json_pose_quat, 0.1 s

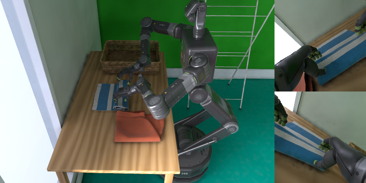R 475 -94 61, 27 15 -95, 96 3 28, 51, tips 15 15 124, 21 80 126, 4 81 126, -12 82 122, -27 84 109. L 480 101 63, 23 -15 -96, -97 3 -24, 45, tips 15 -18 124, 21 -77 125, 4 -79 125, -13 -79 122, -28 -81 110. Base. Camera 346 1301 1080, 2 -78 -62, -100 -2 0
{"right": {"position": [0.475, -0.094, 0.061], "rotation": [0.046, 0.680, 0.716, 0.151], "gripper": 0.051, "thumb": [0.015, 0.015, 0.124], "index": [0.021, 0.080, 0.126], "middle": [0.004, 0.081, 0.126], "ring": [-0.012, 0.082, 0.122], "little": [-0.027, 0.084, 0.109]}, "left": {"position": [0.480, 0.101, 0.063], "rotation": [0.031, -0.682, 0.718, -0.137], "gripper": 0.045, "thumb": [0.015, -0.018, 0.124], "index": [0.021, -0.077, 0.125], "middle": [0.004, -0.079, 0.125], "ring": [-0.013, -0.079, 0.122], "little": [-0.028, -0.081, 0.110]}, "base": [0.000, 0.000, 0.000]}

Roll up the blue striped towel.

{"right": {"position": [0.470, -0.094, 0.046], "rotation": [0.056, 0.681, 0.712, 0.159], "thumb": [0.014, 0.015, 0.124], "middle": [0.004, 0.080, 0.126], "little": [-0.027, 0.083, 0.109]}, "left": {"position": [0.476, 0.101, 0.049], "rotation": [0.031, -0.682, 0.717, -0.137], "gripper": 0.037, "thumb": [0.015, -0.026, 0.123], "index": [0.021, -0.073, 0.125], "middle": [0.004, -0.075, 0.125], "ring": [-0.013, -0.075, 0.122], "little": [-0.028, -0.077, 0.110]}}
